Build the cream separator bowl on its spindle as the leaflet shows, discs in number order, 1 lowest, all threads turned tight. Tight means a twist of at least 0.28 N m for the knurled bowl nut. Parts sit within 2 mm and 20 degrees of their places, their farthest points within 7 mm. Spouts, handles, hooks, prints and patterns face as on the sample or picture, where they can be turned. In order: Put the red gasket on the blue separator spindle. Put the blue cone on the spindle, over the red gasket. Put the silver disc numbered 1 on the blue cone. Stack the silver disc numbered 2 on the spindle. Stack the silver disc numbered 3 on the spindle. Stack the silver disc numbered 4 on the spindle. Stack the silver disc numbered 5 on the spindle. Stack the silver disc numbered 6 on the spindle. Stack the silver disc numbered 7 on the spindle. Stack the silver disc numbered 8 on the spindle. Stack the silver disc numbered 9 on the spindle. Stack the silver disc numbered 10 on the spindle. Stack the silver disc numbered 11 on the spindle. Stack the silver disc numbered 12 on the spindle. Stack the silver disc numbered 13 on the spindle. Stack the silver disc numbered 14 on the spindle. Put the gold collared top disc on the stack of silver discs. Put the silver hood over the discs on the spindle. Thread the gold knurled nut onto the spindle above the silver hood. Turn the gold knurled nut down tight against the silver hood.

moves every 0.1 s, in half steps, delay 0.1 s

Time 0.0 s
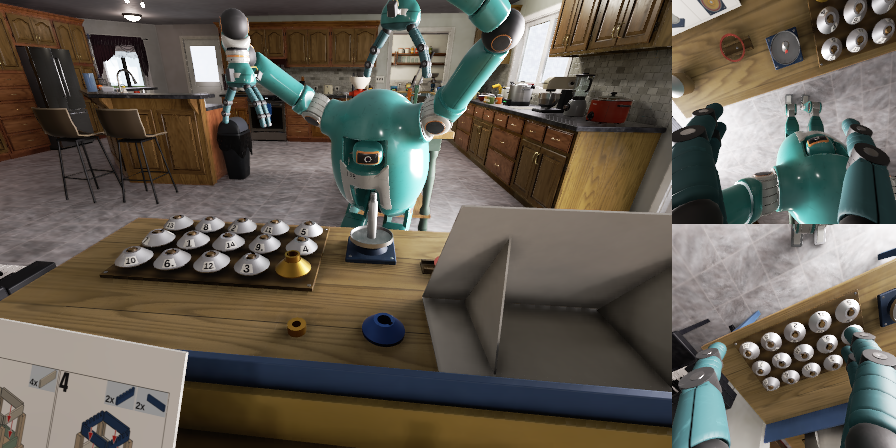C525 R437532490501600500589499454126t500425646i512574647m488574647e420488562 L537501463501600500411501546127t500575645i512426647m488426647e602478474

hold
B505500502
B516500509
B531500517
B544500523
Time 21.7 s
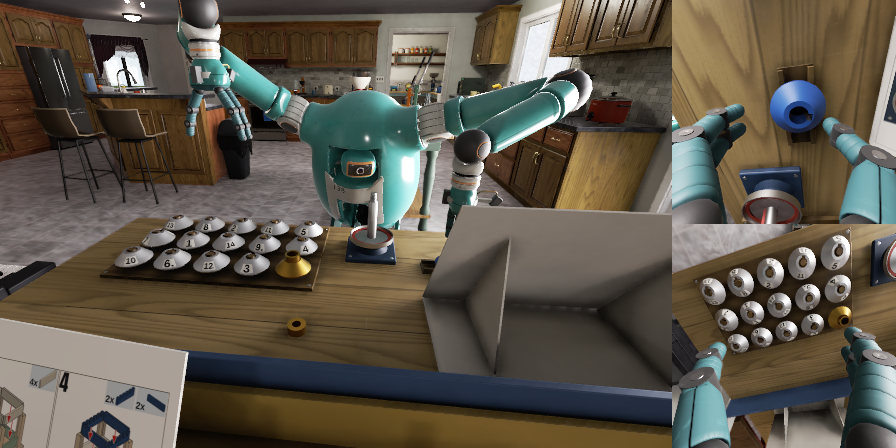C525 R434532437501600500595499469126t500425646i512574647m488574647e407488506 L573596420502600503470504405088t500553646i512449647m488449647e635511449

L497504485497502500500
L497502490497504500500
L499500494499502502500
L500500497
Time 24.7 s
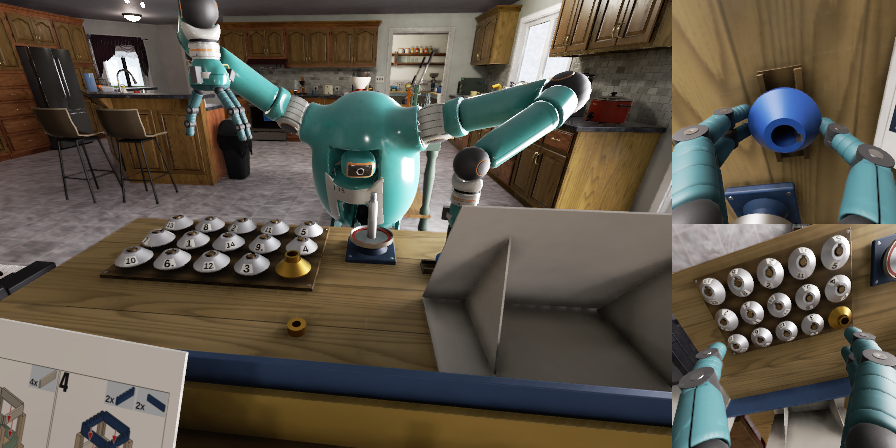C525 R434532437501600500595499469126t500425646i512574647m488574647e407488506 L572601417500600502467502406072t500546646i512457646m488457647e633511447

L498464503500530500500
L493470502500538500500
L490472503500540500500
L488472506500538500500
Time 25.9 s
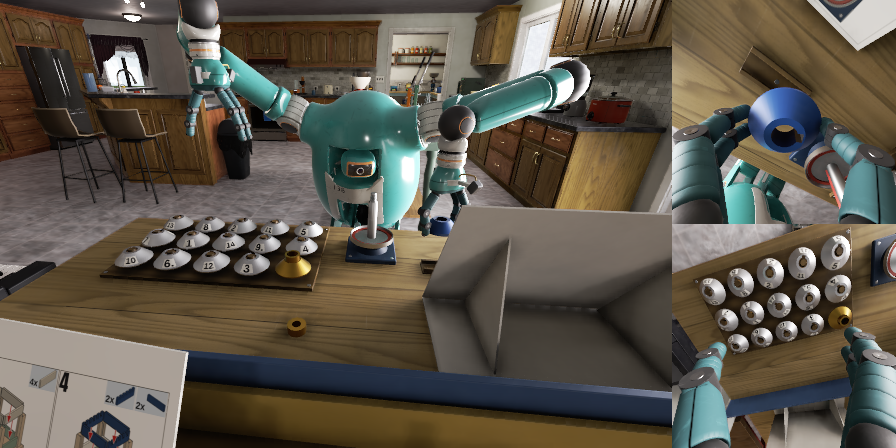C525 R434532437501600500595499469126t500425646i512574647m488574647e407488506 L563583421501600500407501463072t500546646i512457646m488457647e630506447

L477476510500538500500
L479476511500538500500
L480476510500538500500
L478476508500538500500
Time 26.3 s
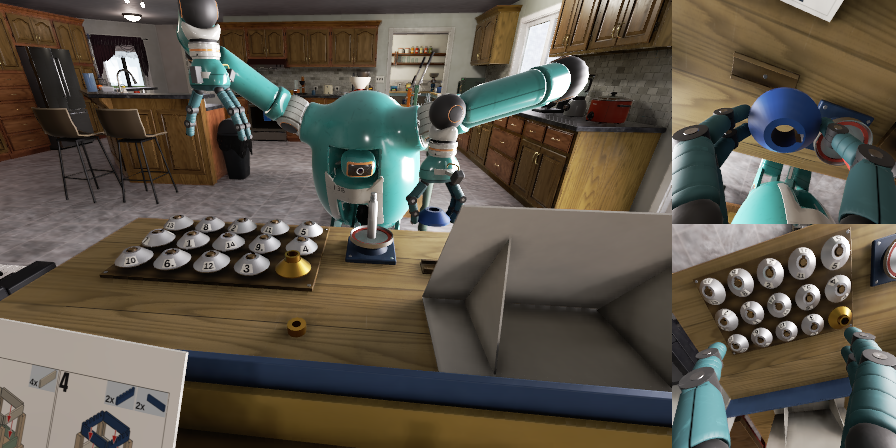C525 R434532437501600500595499469126t500425646i512574647m488574647e407488506 L558578424501600500400501491072t500546646i512457646m488457647e627504445

L478476508500538500500
L479478511500538500500
L480478510500538500500e485484496
L480476510500536500500
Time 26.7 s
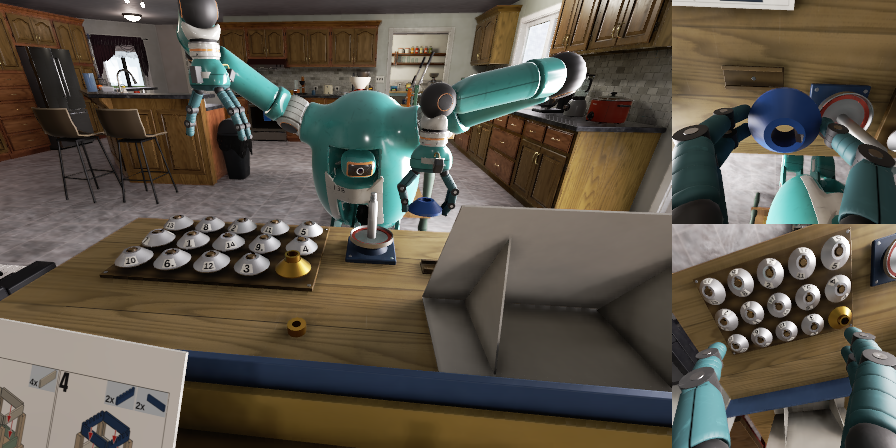C525 R434532437501600500595499469126t500425646i512574647m488574647e407488506 L553573426502600499402502520072t500546646i512457646m488457647e624501444

L477476510500536500500
L477478510500538500500
L477480510500538500500
L477482510500538500500
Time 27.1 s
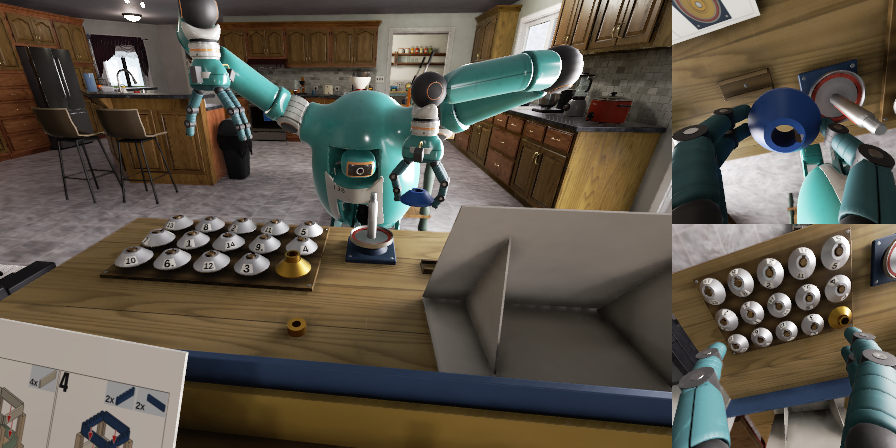C525 R434532437501600500595499469126t500425646i512574647m488574647e407488506 L548568428501600499412502547072t500546646i512457646m488457647e621499442

L476482511500538500500
L476484511500538500500e481486495
L476486511500538500500
L475488513500538500500
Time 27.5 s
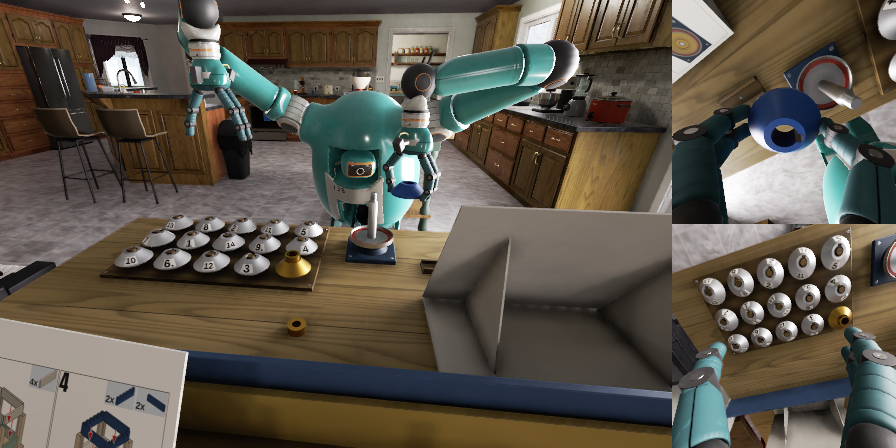C525 R434532437501600500595499469126t500425646i512574647m488574647e407488506 L543565430501600499429502571072t500546646i512457646m488457647e616497441

L473490512500538500500
L473492512500538500500
L473492512500538500500
L473494512502538501500
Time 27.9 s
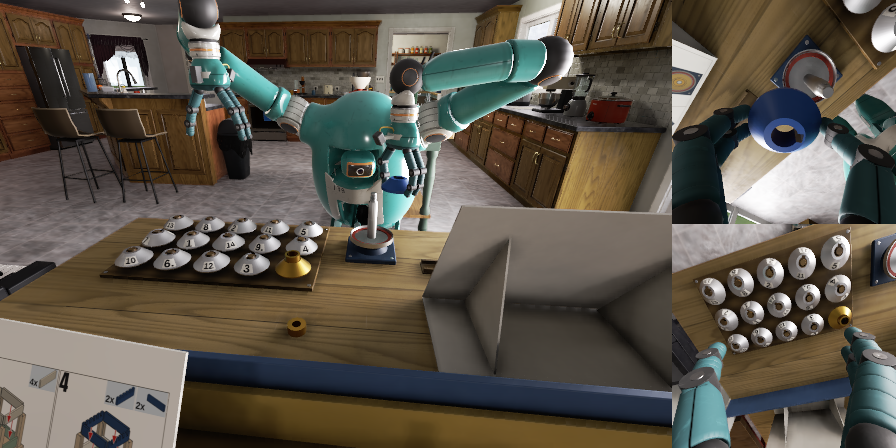C525 R434532437501600500595499469126t500425646i512574647m488574647e407488506 L537562433501600498453502588072t500546646i512457646m488457647e611496438

L472498513502538501500e475492490
L470498512500538500500e472490491
L469498514500538500500e470494489
L470502515500538500500e473498489
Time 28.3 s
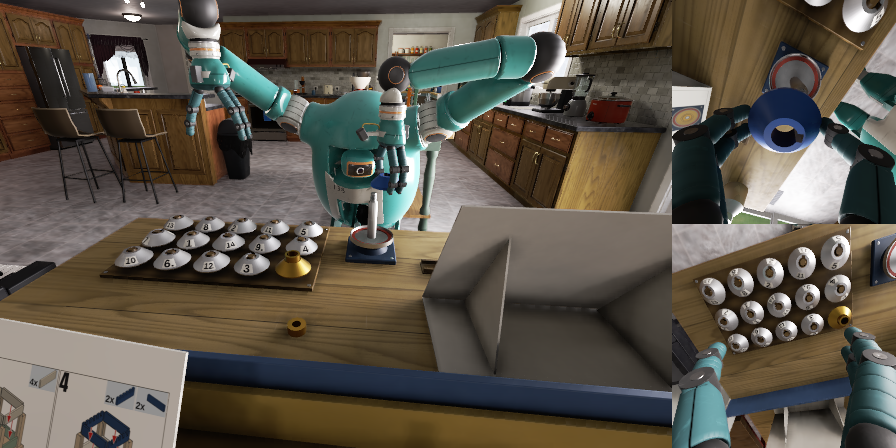C525 R434532437501600500595499469126t500425646i512574647m488574647e407488506 L530562436500600499480501598072t500546646i512457646m488457647e605494436

L473504512499536502500
L478514508499528502500
L485524506500518500500
L492518504
